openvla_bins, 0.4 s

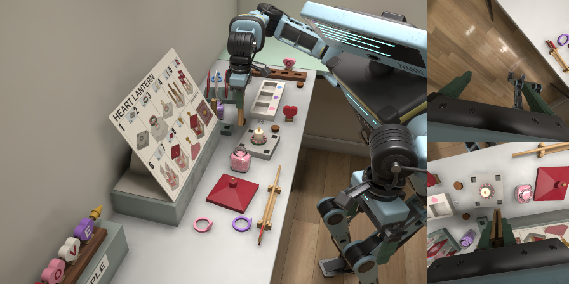R 90 -130 1290, 4 79 61, -26 60 -76, 18. L 300 179 766, 3 79 61, -22 -59 77, 110. Base. Camera 889, -3 -79 -61

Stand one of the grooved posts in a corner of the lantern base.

133 165 147 130 149 145 1 128 128 128 128 128 128 255 128 128 128
